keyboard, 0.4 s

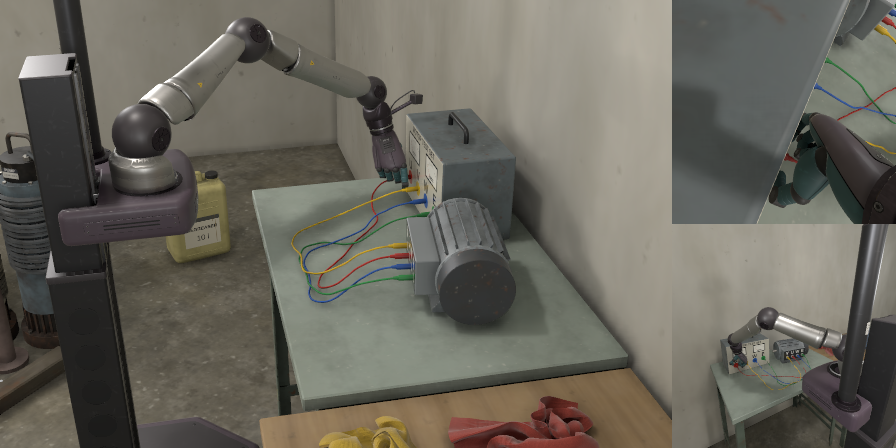R 147 948 2056, 21 86 47, 18 44 -88, 30, tips 15 17 107, 16 78 107, 7 45 68, -10 41 61, -22 40 55. Base. Camera 1010, -1 46 89, 100 2 0

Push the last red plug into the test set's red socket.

> a37 r67 s9 index 0 -1 1 middle 0 -1 4 ring 0 0 1 little 0 0 1
